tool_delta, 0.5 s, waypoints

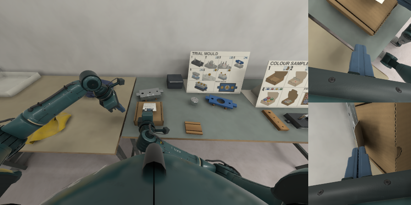R -29 438 356, 0 34 94, 0 94 -34, 0. L -164 407 343, 31 94 14, 41 0 -91, 0. Base. Head 0 46. Camera 537, 0 72 70, 100 0 0

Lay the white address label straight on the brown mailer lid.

R500527500499500501504 L596472549501501499500
